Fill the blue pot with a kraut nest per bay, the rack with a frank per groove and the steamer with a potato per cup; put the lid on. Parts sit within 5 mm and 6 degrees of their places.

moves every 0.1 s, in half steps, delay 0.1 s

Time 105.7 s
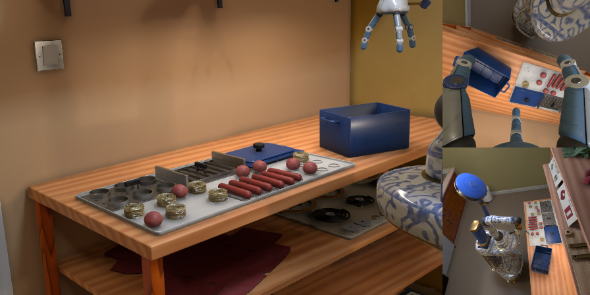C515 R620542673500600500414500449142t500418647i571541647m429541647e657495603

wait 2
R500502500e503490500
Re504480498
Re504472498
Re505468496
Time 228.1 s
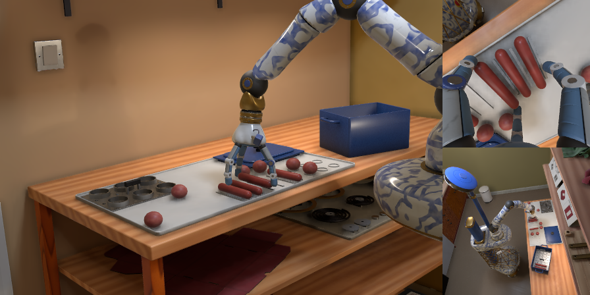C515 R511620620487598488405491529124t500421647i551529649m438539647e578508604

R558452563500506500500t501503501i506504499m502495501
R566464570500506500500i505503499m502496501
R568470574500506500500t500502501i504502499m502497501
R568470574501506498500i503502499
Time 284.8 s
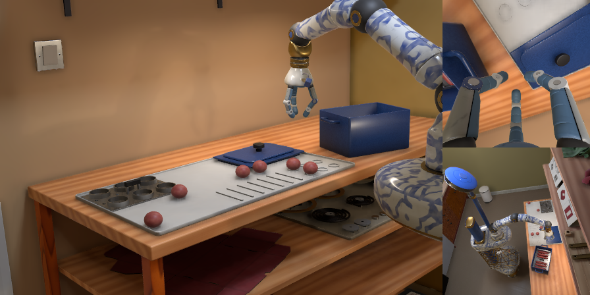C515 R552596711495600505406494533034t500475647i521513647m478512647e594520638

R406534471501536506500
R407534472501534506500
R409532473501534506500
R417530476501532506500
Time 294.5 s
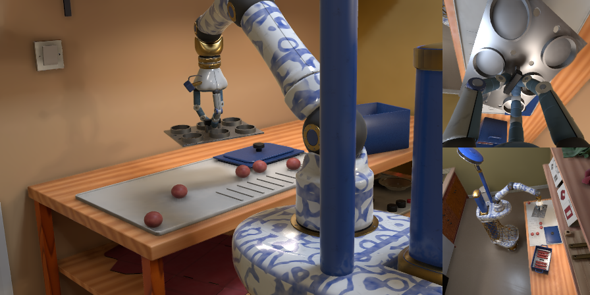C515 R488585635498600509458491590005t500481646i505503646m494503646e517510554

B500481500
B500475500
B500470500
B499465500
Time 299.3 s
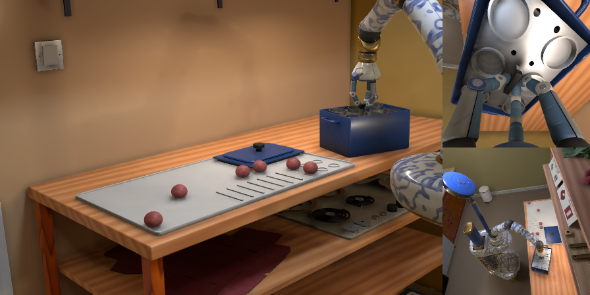C515 R612595730496599509456490589005t500481646i505503646m494503646e625506648

hold
R499508502497500498500
R498522503494500498500
R499532504492500497500
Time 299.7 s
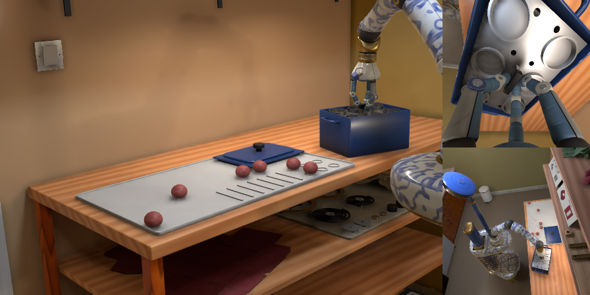C515 R612596730496600508456491590005t500481646i505503646m494503646e625507649

R499532504492500497500
R499526502495500497500
R500516500
R501504498
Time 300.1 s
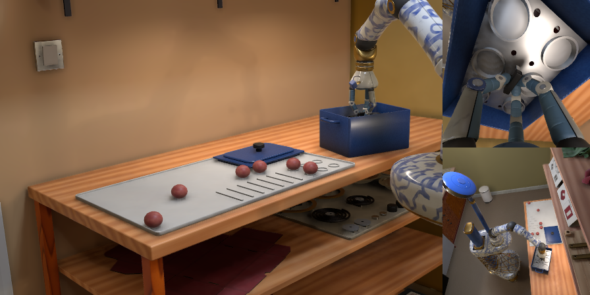C515 R611604731498600503456497590005t500481646i505503646m494503646e623513654

R501502498t500516492i481489485m519489486
Rt500505498i493496496m507496496
Rt500499500i501500500m499500500
Rt500499500i501500500m499501500
Rt500499500i501501500m499501500
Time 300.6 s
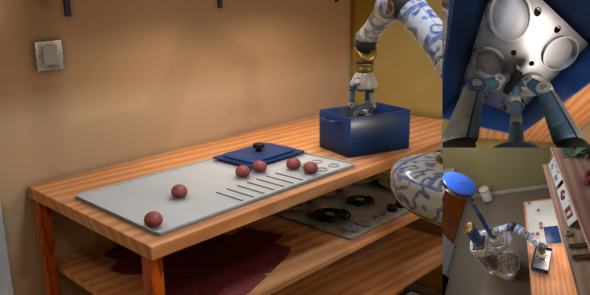C515 R611604731499600503456496590006t500480646i505503646m494503646e623513654

Rt500498499i502501499m499501499
Rt500495500i506503500m494503500
Rt500489500i518509499m486508500
Rt500492500i516508500
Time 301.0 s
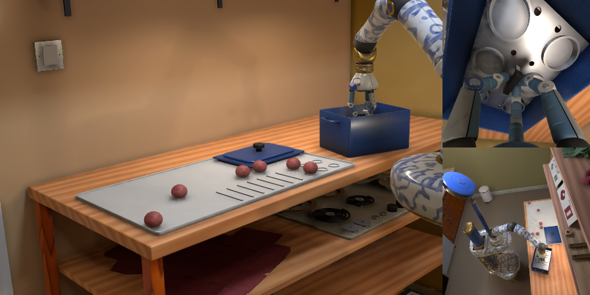C515 R611605731499600503456497590013t500477646i508505646m491505646e623513654

Ri510506500
Rt500498501
R500498500t500499501
Ri500500501
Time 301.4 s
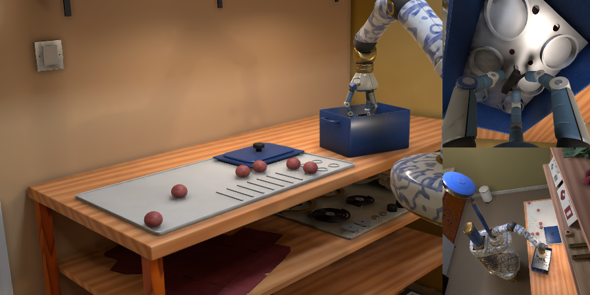C515 R611605731499600503456497590039t500469646i522513646m478512646e623513654

hold
hold
R500480500t500501500
R500460500t500496500i504502500m495503500
R496446495t500493500i507504500m493504501
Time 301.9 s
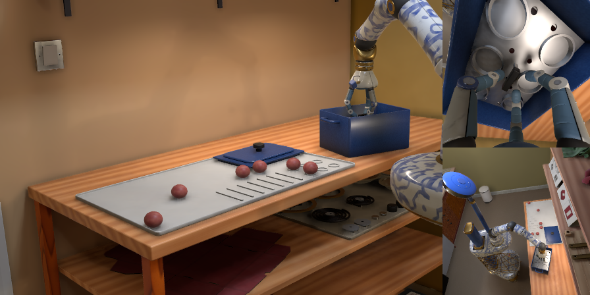C515 R611602731499600503456497590039t500469647i522513647m478513646e623513653

R489444488t500495500
R472464470499502502500t500499500m496502500
R450486453497506500500t500503500
R435498440498506499500
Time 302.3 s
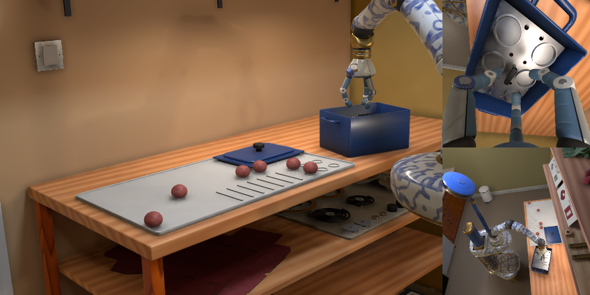C515 R607592726498600503457496590053t500464647i529517647m471516647e623508649

R427502430498506499500
R425500426498506499500
R425500426498506499500
R427502427499506502500
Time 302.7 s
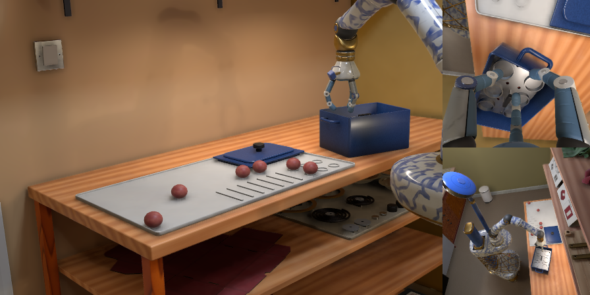C515 R591593711499600502462498592052t500466647i529517647m471517647e617502639

R425504426499508502500
R426506428497508500500
R426512428498506499500
R427520430498506499500
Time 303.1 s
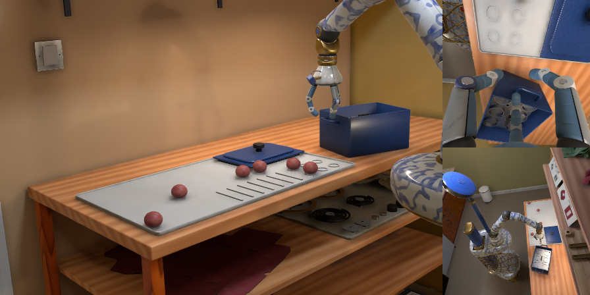C515 R574594694499600502467498594052t500466647i529517647m471517647e612499630

R428530428497506500500
R431538432499506502500
R434542434500506500500e460516474
R437544436498504499500e458520476
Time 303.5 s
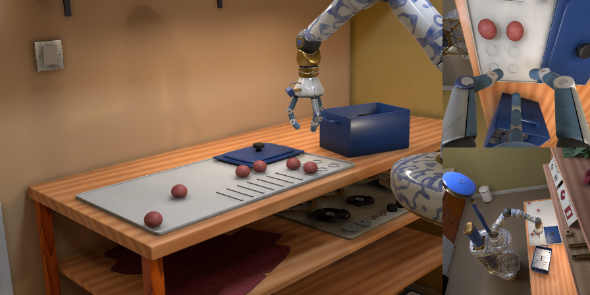C515 R558601679500600501471499596052t500466647i529517647m471517647e605500624

R441542441499504502500e462520481
R457534457499504502500
R471522472
R486510485
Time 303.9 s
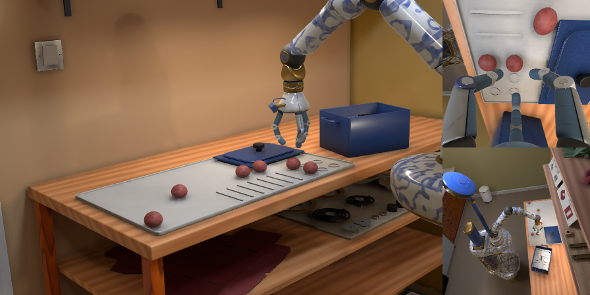C515 R547610668500600500475500597052t500466647i529517647m471517647e597504620

R496502495
hold
hold
R504514501
R508530499
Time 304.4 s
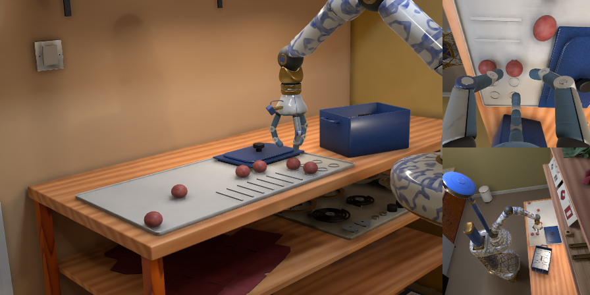C515 R546610667500600500474500597052t500466647i529517647m471517647e596505619

R507544497
R504550498t500503500i497498500m503499500
R503542500t500506500i495497500m505498500
R502528501
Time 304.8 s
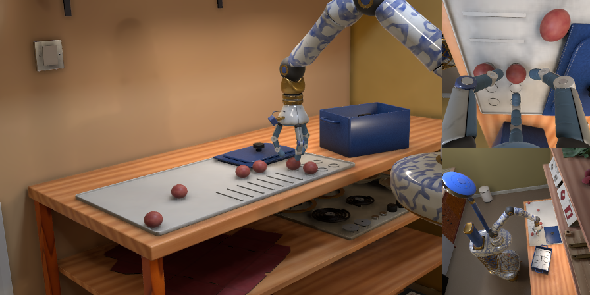C515 R547619666500600500474500597051t500467647i529517647m471517647e593508621

R500514500t500506500i495497500m504497500
Rt500506500i495497500m504497500
Rt500501500i498498500m504497500
Ri500499499m504498500
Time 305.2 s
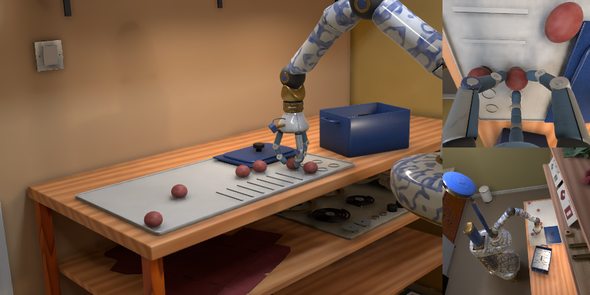C515 R547623666500600500474500597039t500473647i524514647m476514647e592510622

Rm505498500
Rm505498500
R500496500t500506498i493496498m505497498
R502482501t500514495i483491493m513492493
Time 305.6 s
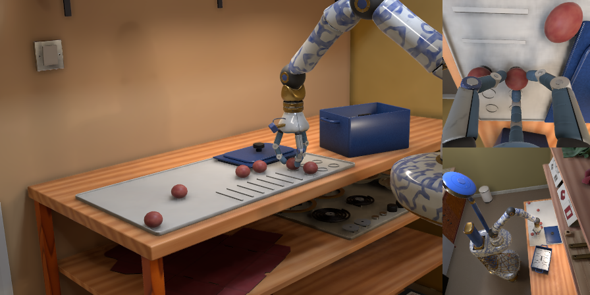C515 R547623666500600500474500597037t500473647i525514647m480512647e592510622

R504464505t500518493i479488490m517489490
R516444519t500514494
R531430536498498499500t500506498i493495497m507496497
R544430553498496499500t500503500i496498500m505498499
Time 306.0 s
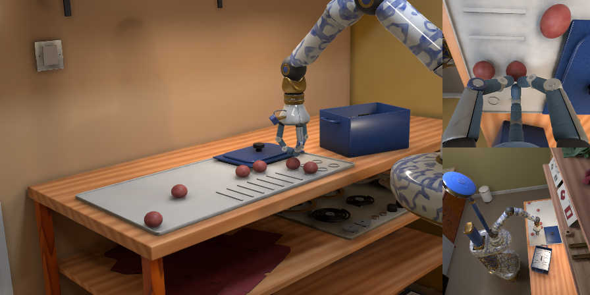C515 R549616668500600500474500597001t500489641i507504639m494502639e595506621

R551438560498496499500t500491505i510506507m491506507
R551442563498496499500t500495505i506504506m494504506
R553442564498496499500t500498504i504503505m496503505
R556446566497496498500i499500502m501500502
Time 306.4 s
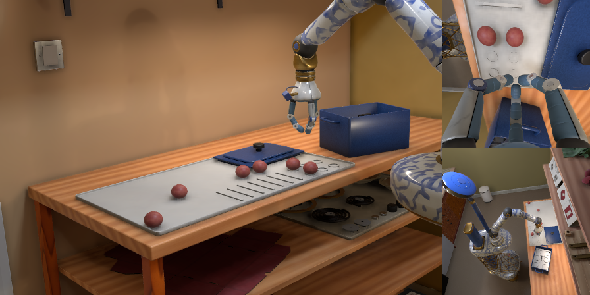C515 R559601681500600499471501596012t500484645i513507645m490505645e604501625

R558454570497494498500t500505501i497499501m503499501
R560466574498494499500t500505500i496498500m504498500
R564474576498496499500t500506500i495497500m505498500
R565484578498496499500t500506500i495497500m505497500
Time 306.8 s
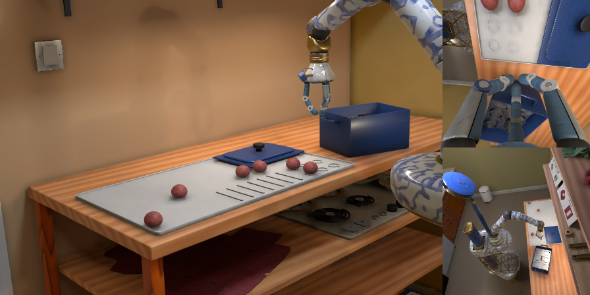C515 R570592694501600497468503595009t500487647i512507647m490505647e610501632

R564492579498494499500t500505500i495497500m504498500
R564498579498494499500t500503499i496498499m502499499
R565500578500494497500t500506497i494496496m507496496
R565498578500494497500i494496496
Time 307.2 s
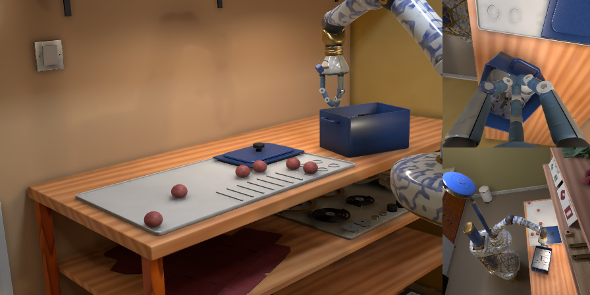C515 R587588713501600495464505593000t500492648i508504648m494504648e614507643

R564498579498494499500
R562500575i494497497
R557500569500496500500
R542500551500496500500
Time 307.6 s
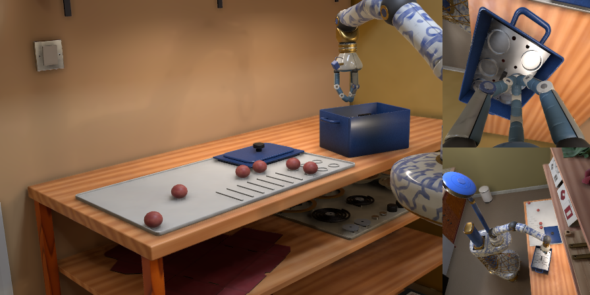C515 R601588730502600494460507592000t500493647i507504647m494504647e620518656

R528500534
R513498516
hold
R500500500500498500500
